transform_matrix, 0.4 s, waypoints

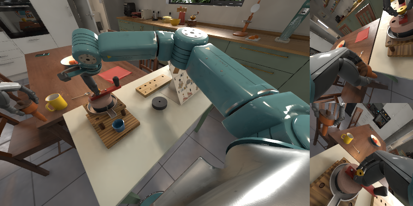R 613 -45 203, 0 -1 -100, 99 17 0, 23, tips 17 28 124, 21 65 125, 4 67 125. L 681 197 193, 0 0 -100, -82 57 0, 46, tips 15 -14 124, 21 -74 125, 4 -75 125. Base. Camera 163 -47 493, 57 -41 -71, -59 -81 0
right matrix: -0.166 0.986 0.001 0.613 0.986 0.166 -0.007 -0.045 -0.007 0.000 -1.000 0.203; gripper: 0.023; thumb: 0.017 0.028 0.124; index: 0.021 0.065 0.125; middle: 0.004 0.067 0.125
left matrix: -0.571 -0.821 -0.002 0.681 -0.821 0.571 -0.001 0.197 0.002 0.001 -1.000 0.193; gripper: 0.046; thumb: 0.015 -0.014 0.124; index: 0.021 -0.074 0.125; middle: 0.004 -0.075 0.125
base: 0.000 0.000 0.000

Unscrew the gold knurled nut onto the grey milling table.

right matrix: -0.503 0.864 0.008 0.612 0.864 0.503 0.002 -0.047 -0.002 0.008 -1.000 0.203; gripper: 0.024; index: 0.021 0.066 0.124; middle: 0.004 0.068 0.124
left matrix: -0.570 -0.821 -0.002 0.681 -0.821 0.570 0.000 0.197 0.001 0.002 -1.000 0.194; gripper: 0.031; thumb: 0.017 -0.041 0.118; index: 0.020 -0.057 0.121; middle: 0.004 -0.065 0.122
